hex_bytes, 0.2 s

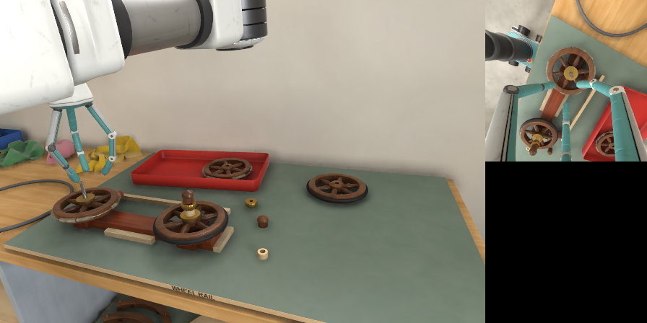R -348 269 645, 0 100 -1, 41 1 91, 51, tips 0 -32 199, 28 16 200, -28 16 199. Base. Camera 415, -2 38 92, 100 6 0

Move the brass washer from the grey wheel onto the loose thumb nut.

8E07EE8C0800800800B56800800800800800800800800800800800800
